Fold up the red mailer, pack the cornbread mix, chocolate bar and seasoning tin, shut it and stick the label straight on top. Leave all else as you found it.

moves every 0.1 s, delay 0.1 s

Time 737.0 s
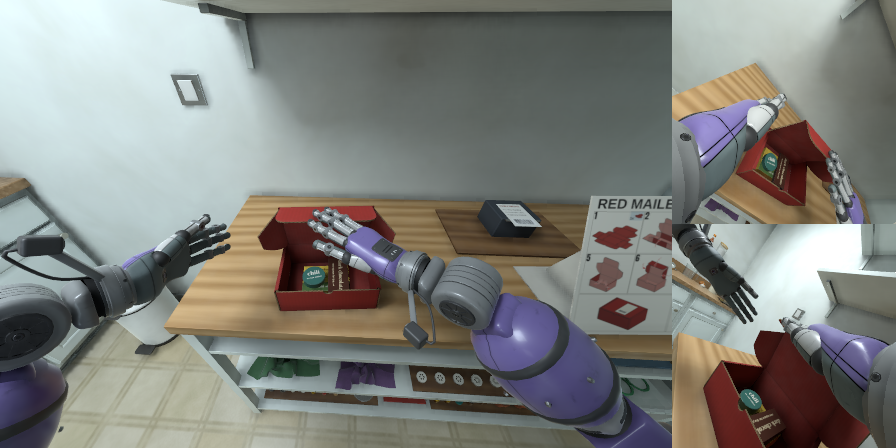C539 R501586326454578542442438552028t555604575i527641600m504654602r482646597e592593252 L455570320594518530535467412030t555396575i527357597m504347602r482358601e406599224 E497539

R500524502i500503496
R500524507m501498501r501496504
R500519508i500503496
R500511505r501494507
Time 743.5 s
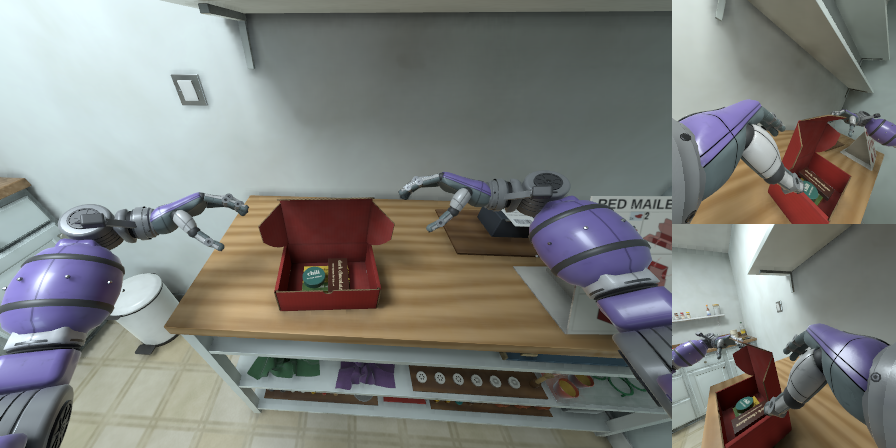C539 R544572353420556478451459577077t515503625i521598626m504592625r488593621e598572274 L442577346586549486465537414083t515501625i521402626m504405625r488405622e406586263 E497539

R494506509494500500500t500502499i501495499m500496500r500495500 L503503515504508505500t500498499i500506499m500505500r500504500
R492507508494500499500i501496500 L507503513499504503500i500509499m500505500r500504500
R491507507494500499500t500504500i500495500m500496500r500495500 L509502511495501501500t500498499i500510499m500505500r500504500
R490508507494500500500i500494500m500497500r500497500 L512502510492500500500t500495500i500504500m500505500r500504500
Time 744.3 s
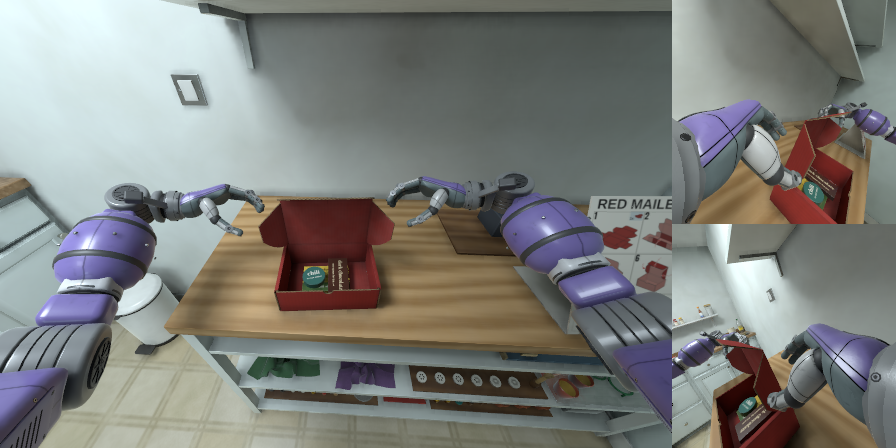C539 R537578359420550469451474583057t515513624i521585625m504585625r488584621e591571282 L449580356582551473455528415061t515492624i521415625m504416625r488414622e412577278 E497539

R491507507495500500500t500501500i500499500m500499500 L513502510493500500500t500497500i500502500m500501500r500504500
R495505504497500500500t500507499i500496500m500499500 L508501506496499500500t500491500i500505500m500502500
R498502502t500501500i500499500 Lt500499500i500501500
Rt500498500i500498500 Lt500492500i500505500m500504500
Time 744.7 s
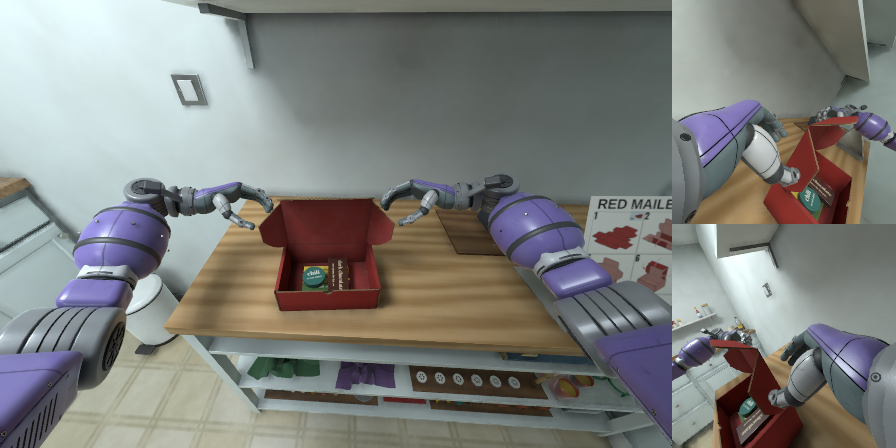C539 R534580361420548465451479584049t515517624i521581625m504582625r488581621e587570285 L454580359582548469455521413051t515485624i520420625m504419625r487419622e416574283 E497539

Rm500499500 L500500500500500500500t500502500i501499500m500501500
hold
hold
R489500499 L511500500m500499500
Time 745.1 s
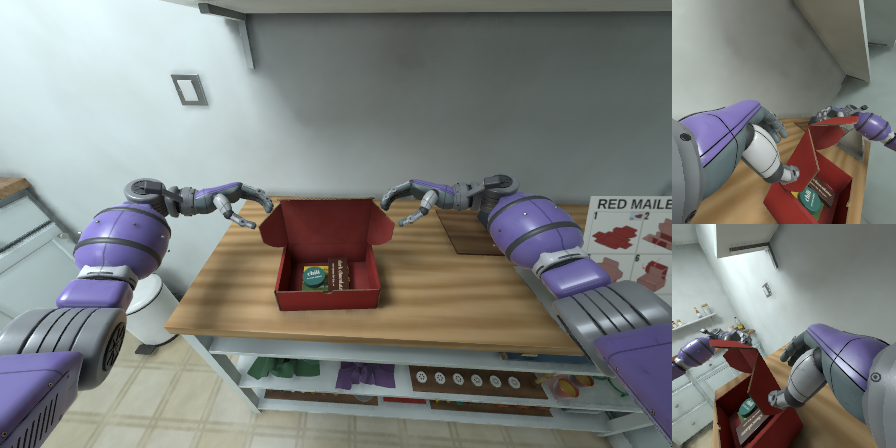C539 R534580362420548465451478584051t515514624i521580625m504581625r488581621e586570286 L454580359582548469455521413050t515485624i521420625m504420625r487419622e416574283 E497539

R478500498 L522501500
R474501497499500500500 L525502499
R477501497e499504499 L522501499
R480501496 L519500497
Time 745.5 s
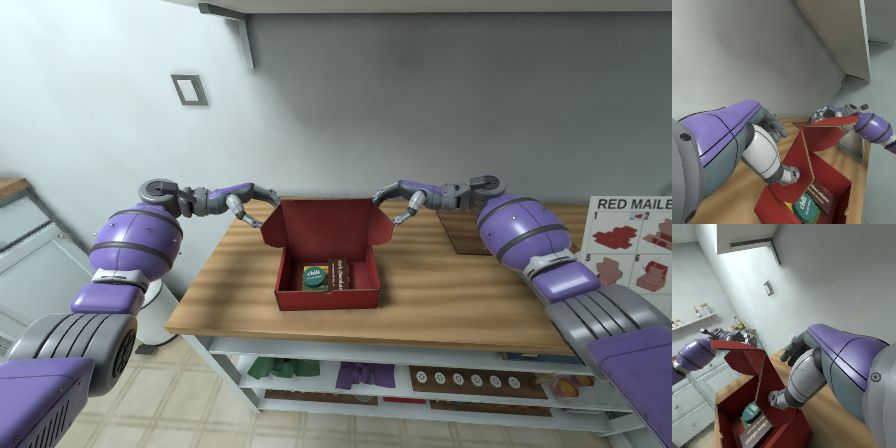C539 R526580361420548465451479585052t515514624i521580625m504581625r488581621e585572285 L462581359582548469455521413052t515486624i521420625m504420625r487419622e418577282 E497539

R484500495 L516500496
R486500493502500500500 L513501493502500500500
R488502491503500500500 L511502490504500500500
R493504485507501500500 L507504484508500500500
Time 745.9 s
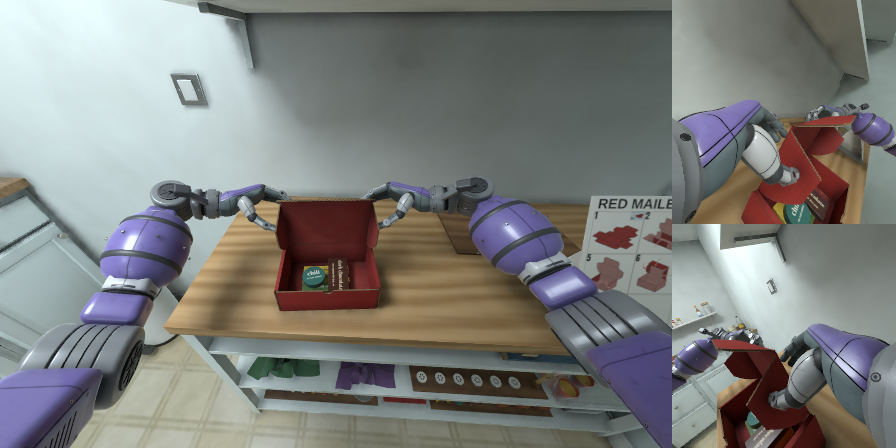C539 R519580358420549466451478584053t514513624i521580625m504581625r488581621e585573284 L468581357582549470455523414052t515487624i521420625m504420625r487419622e420580280 E497539

R498505479511501501500 L503506480511500500500
R500507477514500501500 L501508477513500500500
R500509478514500501500 L501509478514500500500
R500512480515500501500 L501513480515501500500
